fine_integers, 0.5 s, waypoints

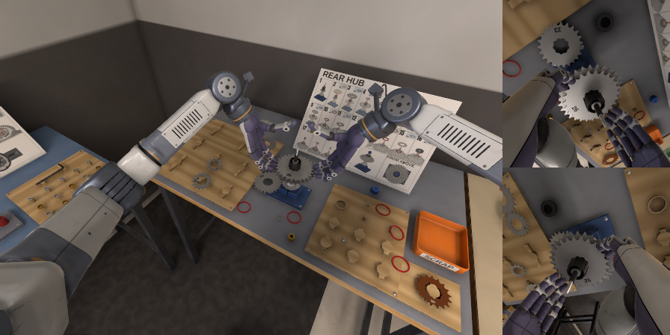R 608 -25 198, -12 96 -26, 14 -24 -96, 96, tips 15 -36 107, 21 130 106, 4 131 108, -12 131 104, -30 124 84. L 609 32 197, -12 -96 -25, -15 -23 96, 96, tips 15 37 106, 21 -129 107, 4 -129 108, -13 -131 105, -30 -124 84. Base. Head 13 45. Camera 129 18 596, 68 16 -71, 23 -97 0
60830,-2466,19793,-18156,-2197,93,9600,1485,-3587,10668,2125,13020,10647,364,13120,10818,-1246,13099,10396,-3042,12433,8428,60947,3219,19668,18089,-2223,-50,9600,1502,3654,10622,2104,-12941,10722,431,-12944,10812,-1253,-13070,10451,-3048,-12445,8413,0,0,0,2288,7921

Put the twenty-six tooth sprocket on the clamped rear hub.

60719,-3932,20167,-17872,-2249,84,9600,1491,-3600,10659,2076,12910,10736,566,12108,11233,-1239,13102,10390,-3040,12530,8290,60902,4699,20039,17785,-2275,-38,9600,1507,3665,10618,2103,-13035,10631,536,-12206,11331,-1259,-13085,10442,-3070,-12588,8324,-45,11,-4,2288,7921
